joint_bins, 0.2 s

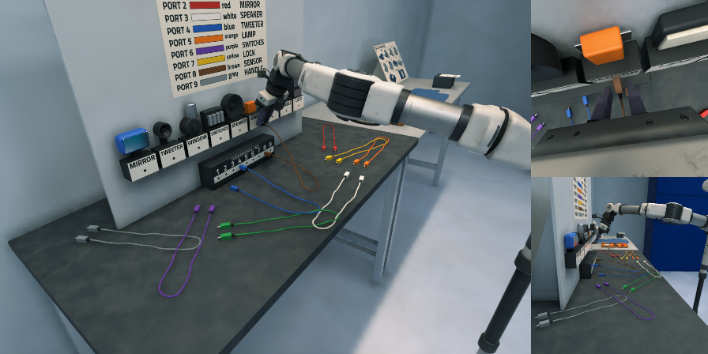R joints 4 101 95 56 -85 -70 -41, 895 -394 164, 43 -18 -89, -37 -93 1, 27. Torso joints 644. Base. Camera 572 601 497, 27 -84 -47, -96 -29 -4

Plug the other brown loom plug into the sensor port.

128 128 128 128 128 128 128 68 128 128 128 128
